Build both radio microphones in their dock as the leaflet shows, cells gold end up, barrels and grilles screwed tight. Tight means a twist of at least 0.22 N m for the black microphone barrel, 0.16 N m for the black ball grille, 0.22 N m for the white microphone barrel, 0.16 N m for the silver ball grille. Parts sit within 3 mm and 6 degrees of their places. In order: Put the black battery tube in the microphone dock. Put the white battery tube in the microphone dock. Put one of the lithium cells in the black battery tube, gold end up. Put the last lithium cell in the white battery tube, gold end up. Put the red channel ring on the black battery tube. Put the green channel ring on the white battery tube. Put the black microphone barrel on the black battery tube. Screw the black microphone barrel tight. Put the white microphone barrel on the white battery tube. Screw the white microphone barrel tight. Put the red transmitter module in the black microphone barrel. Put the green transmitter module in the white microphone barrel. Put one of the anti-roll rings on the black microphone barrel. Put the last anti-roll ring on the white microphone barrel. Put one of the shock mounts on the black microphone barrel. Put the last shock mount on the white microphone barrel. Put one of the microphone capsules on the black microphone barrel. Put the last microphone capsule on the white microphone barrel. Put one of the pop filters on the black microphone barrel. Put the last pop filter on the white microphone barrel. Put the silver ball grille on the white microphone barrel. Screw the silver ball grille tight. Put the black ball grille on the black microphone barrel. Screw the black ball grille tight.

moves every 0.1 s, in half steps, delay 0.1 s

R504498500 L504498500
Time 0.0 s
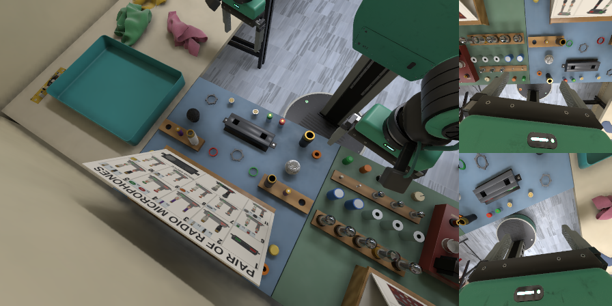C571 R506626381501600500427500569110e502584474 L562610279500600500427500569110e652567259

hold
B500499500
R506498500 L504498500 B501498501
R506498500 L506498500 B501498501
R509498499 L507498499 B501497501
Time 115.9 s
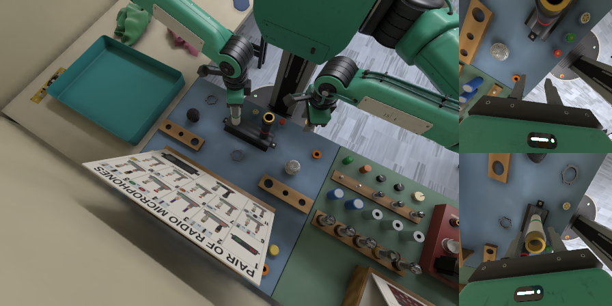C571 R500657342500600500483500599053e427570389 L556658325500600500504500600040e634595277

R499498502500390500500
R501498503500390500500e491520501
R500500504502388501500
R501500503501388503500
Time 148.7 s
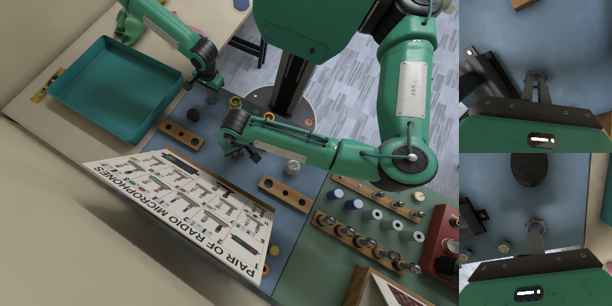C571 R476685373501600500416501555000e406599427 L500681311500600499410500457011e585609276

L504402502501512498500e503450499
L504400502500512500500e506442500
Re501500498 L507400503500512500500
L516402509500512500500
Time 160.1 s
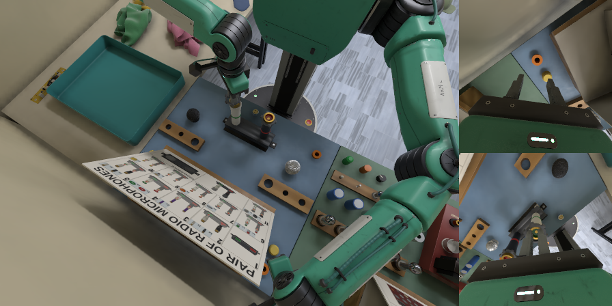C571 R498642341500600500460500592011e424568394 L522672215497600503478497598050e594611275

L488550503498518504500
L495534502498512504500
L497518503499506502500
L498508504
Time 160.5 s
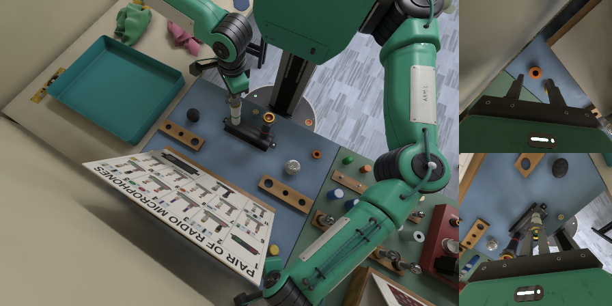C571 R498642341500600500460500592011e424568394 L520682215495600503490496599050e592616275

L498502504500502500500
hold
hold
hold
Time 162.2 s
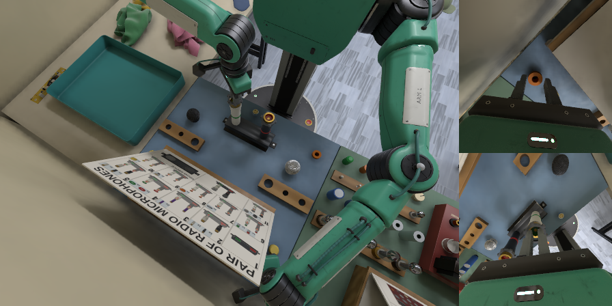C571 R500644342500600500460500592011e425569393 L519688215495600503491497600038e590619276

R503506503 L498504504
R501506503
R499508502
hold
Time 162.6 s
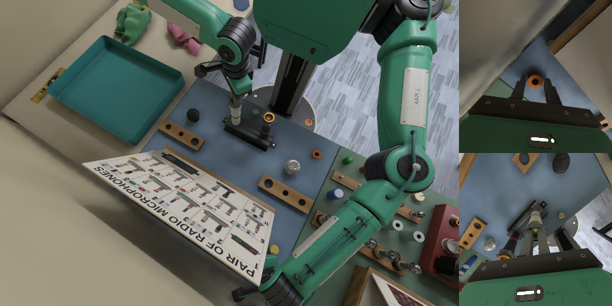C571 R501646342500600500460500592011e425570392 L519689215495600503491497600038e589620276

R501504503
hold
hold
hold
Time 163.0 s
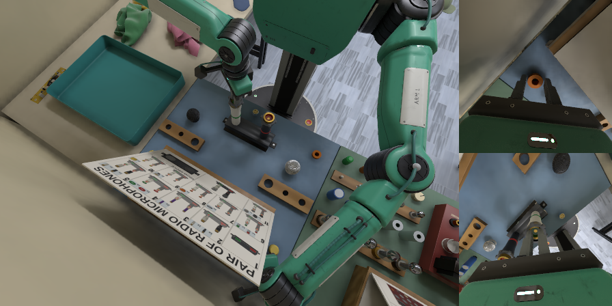C571 R501646342500600500460500592011e425570392 L519689215495600503491497600038e589620276

L501498503
R499500502500498500497 L501498503500500500497
hold
L501498503500500500497
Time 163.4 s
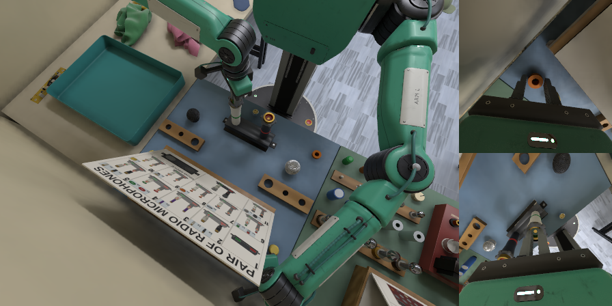C571 R500646342500600500460500591006e425570392 L519689215495600503491497600035e589620276

R501500503500500500497
L501496503500500500497
hold
L501496503499500502497
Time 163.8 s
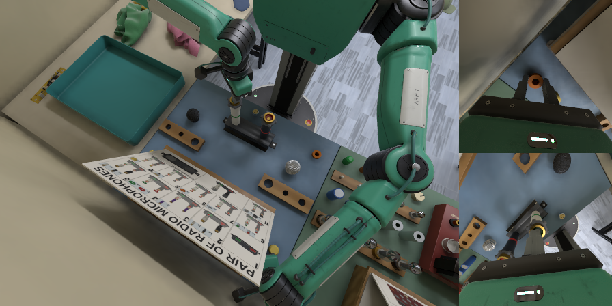C571 R501646342500600500460500591000e425570392 L519689215495600503491497600030e589620277

hold
L501498503500500500497
L500498504500500500497
L500498504500500500497
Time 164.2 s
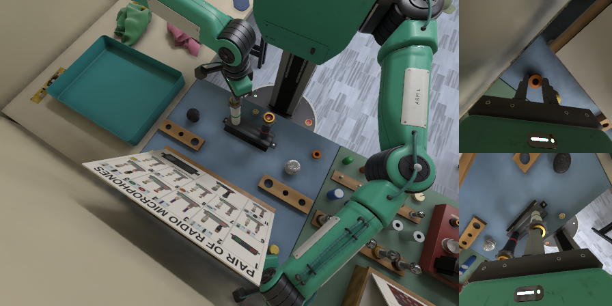C571 R501646342500600500460500591000e425570392 L519689215495600503491497600028e590620276

L501498503500500500497
L501498503500500500497
R498492506 L501498503500500500497
R492484510500496500500 L501498503500500500497
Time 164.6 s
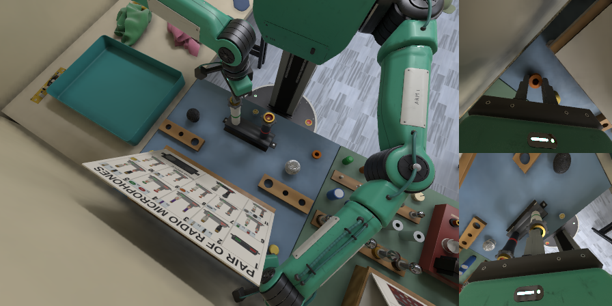C571 R501646342500600500460500591000e425570392 L519689215494600503491497600027e590620276

R473482517500490500500
R453484530500484500540e470502555 L501494503500500500497
R434490544500480500540 L501480503498498499500
R420494551500476500530 L505462504498496499497e499476493
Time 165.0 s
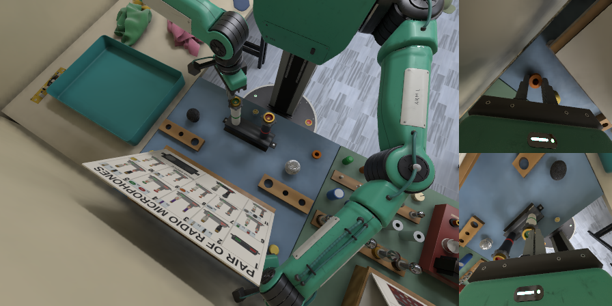C571 R493643346500600500452500587023e419571404 L519689215495600503491496600026e590619276

R415498553500472500500 L518444508496490494500
R415500553500472500500e461534603 L533432514495486491497
R417504554501472503500e468530602 L559438529497482492500
R417508554501472503500e477534601 L576452547500480496500
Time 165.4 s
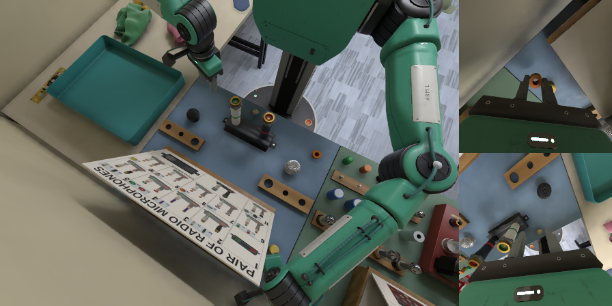C571 R475643357501600500435501576042e410578427 L524677217499600500483500599026e601611274

R419516553502472501500e481542601 L575462569500480500497
R423522550500474500500e489544593 L565464584502480501500
R438530539501478503500e493534569 L554466594502480501500
R456534527501484503500 L548466598502480501500
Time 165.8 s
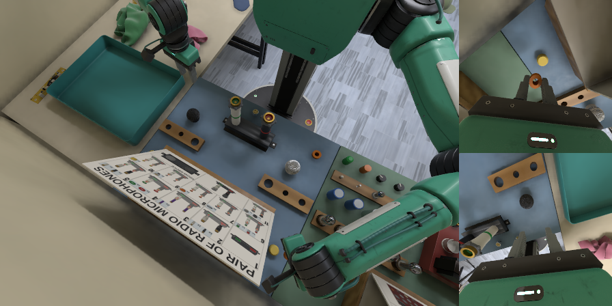C571 R458647368501600500421501561042e407586447 L539669232500600499468501595025e625606274

R477530514502488501500 L541466600503478499500
R491522507500492500500 L535466602503478499500
R497514501499496502500 L525466606502480501500
R501508503499498502500 L513464608502480501500
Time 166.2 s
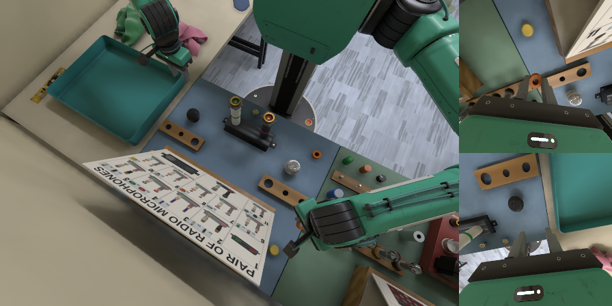C571 R453653370501600500416501555042e407590451 L547662253500600499454501589025e639604277

L501462607503478499500e507482503
L487464607503478499500
L475464605502480501500
R500498500 L465464603502480501500
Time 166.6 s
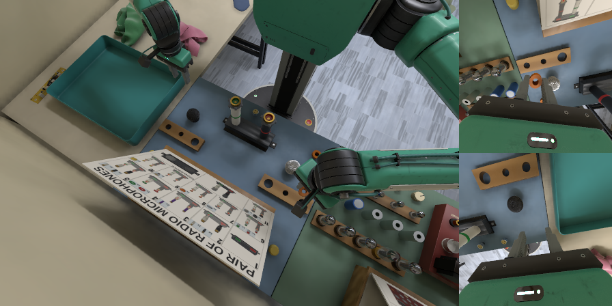C571 R453654370500600500416500554042e407591451 L546654276500600499440501580025e639601277

L457464601502478501500
L453466602502478501500
L452466599502480501500e427470489
L453466597502480501500
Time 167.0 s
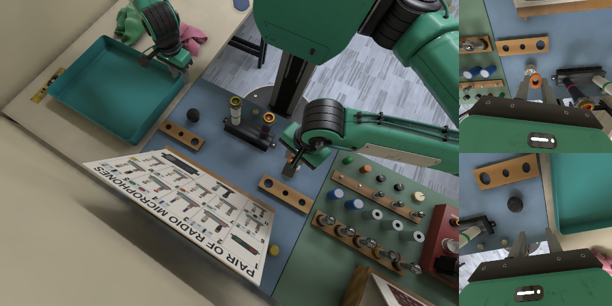C571 R453654370500600500416500554042e407590451 L537647297500600499428500570025e625596275

L452468599502480501500
L455472596502480501500
L463480578502484501500
L474490556502488501500
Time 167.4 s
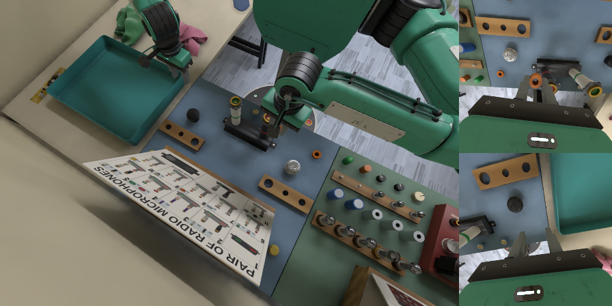C571 R453654370500600500416500554042e407590451 L527640317500600500419500558025e608590274

L485498535502492501500
L495504517500496500500
L500504506
L501502503
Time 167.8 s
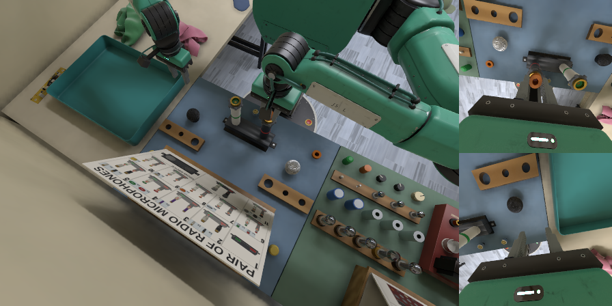C571 R453654370500600500416500554042e407590451 L523641324500600500416500554025e602590275

hold
L504500502
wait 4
R504498500
L503500499
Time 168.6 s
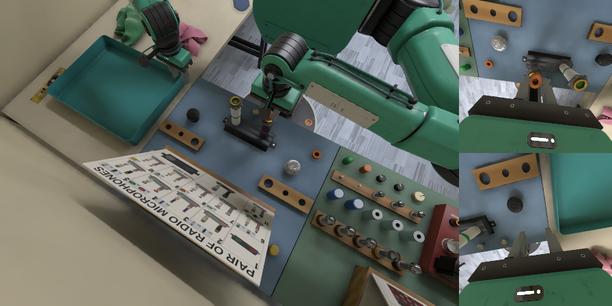C571 R453654370500600500416500554042e407590451 L523641324500600500416500554025e602590275

hold
hold
hold
L508502508
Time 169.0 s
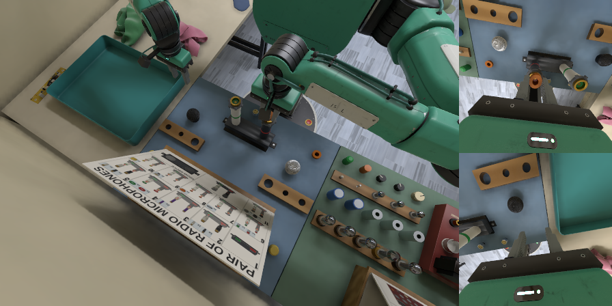C571 R453654370500600500416500554042e407590450 L523641324500600500416500554025e603590275

L511506511
L511510511
L508510508
L504508506
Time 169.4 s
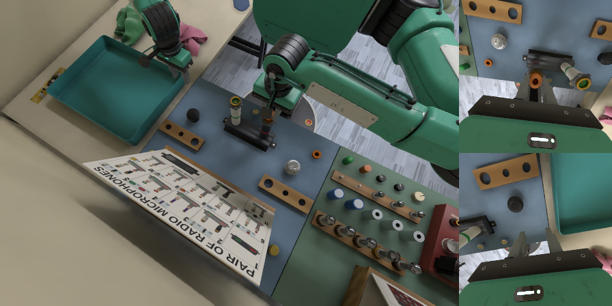C571 R453654370500600500416500554042e407590450 L525643326500600500416500554025e603591275

L501506503
L502506501
L502506501
L504508502
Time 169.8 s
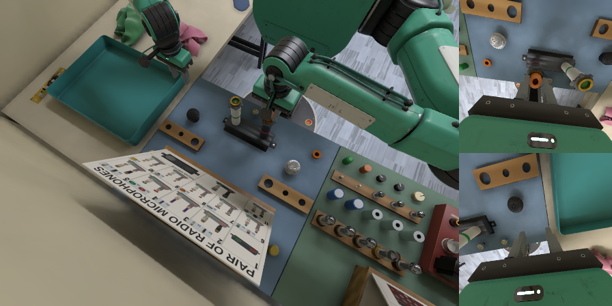C571 R453654370500600500416500554042e407590450 L525645326500600500416500554025e602592274

L504508502
hold
L502502501
hold
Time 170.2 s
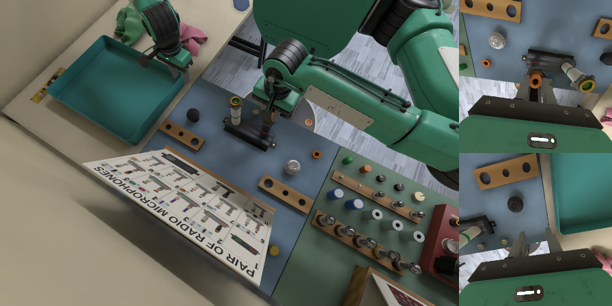C571 R453654370500600500416500554042e407590450 L525646326500600500416500554025e602593274

hold
L503500499500500500522
hold
hold
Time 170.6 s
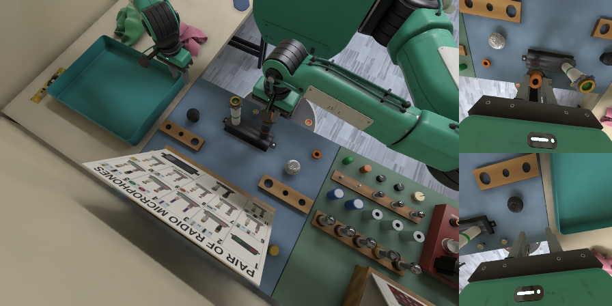C571 R453654370500600500416500554042e407590450 L525646326500600500416500554046e603593274

hold
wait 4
L504496502
L504484502
L506468500e506480502
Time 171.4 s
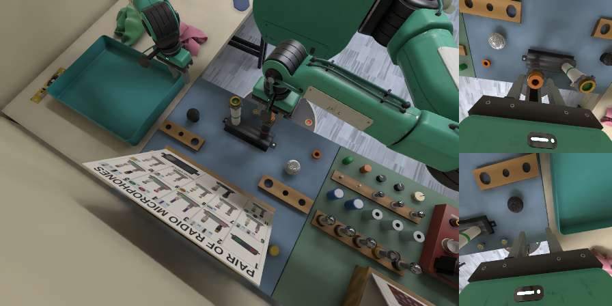C571 R453654370500600500416500554042e407590450 L525646326500600500416500554047e603592274

L519462495e521478502
L537468490500500500503e541486500
L565492480e572504498
L589516470e602520500
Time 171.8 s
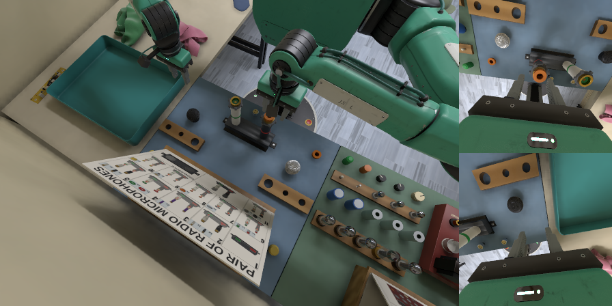C571 R453654370500600500416500554042e407590450 L530639324500600500416500554050e612589275

L598534468
L598544468
L593550470
L590554471
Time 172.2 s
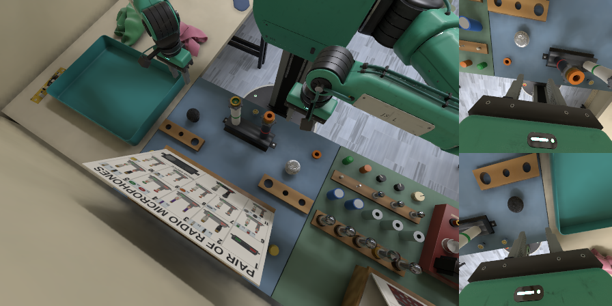C571 R453654370500600500416500554042e407590450 L553649316500600500416500554050e638597277

L583564472
R502498501 L575574475
L562584481
L547590485e555532530
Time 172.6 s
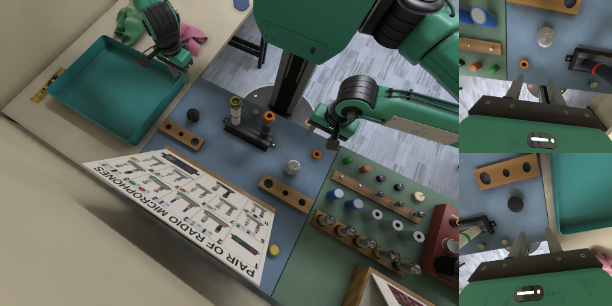C571 R453654370500600500416500554042e407590450 L568662311500600500416500554050e659606286

L532584492e531528520
L517568496e516522509
L507548499
L504532500
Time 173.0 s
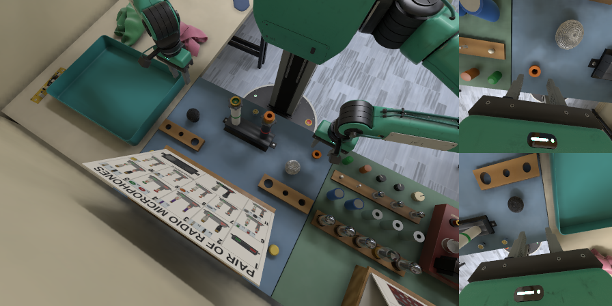C571 R453654370500600500416500554042e407590450 L573679309500600500416500554050e663611288

L502518501
L501508503
L499502502
hold
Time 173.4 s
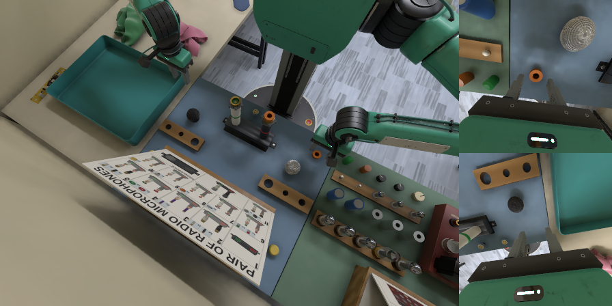C571 R453654370500600500416500554042e407590450 L574683309500600500416500554050e663612288

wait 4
L499498502
hold
hold
hold
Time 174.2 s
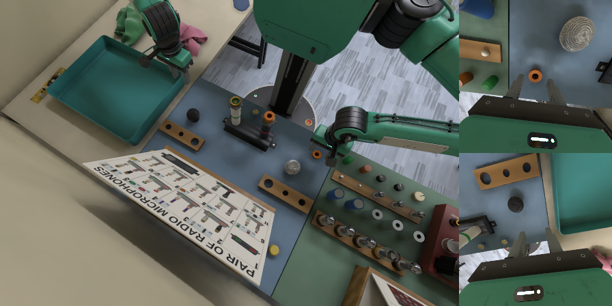C571 R453654370500600500416500554042e407590450 L573683309500600500416500554050e663612288

L502512501
L502526501500500500497
L501528503
L500520500500500500497
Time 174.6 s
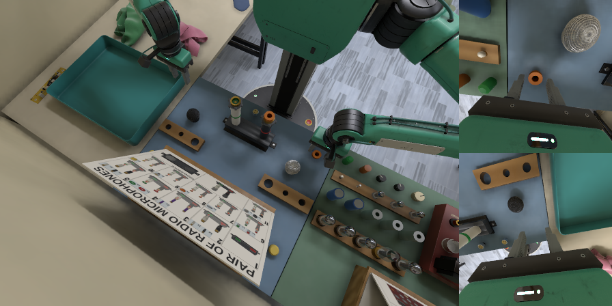C571 R453654370500600500416500554042e407590450 L573687309500600500416500554047e662614288

L500510500
L502506501500498500497
L501502503
L501500503499500502496
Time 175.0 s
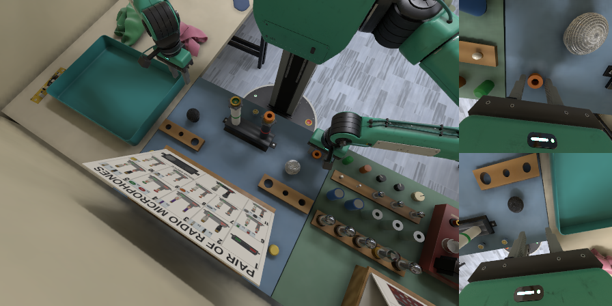C571 R453654370500600500416500554042e407590450 L573689309500600500416500554041e662615288

hold
L502498501500500500497
hold
L500498500500500500497
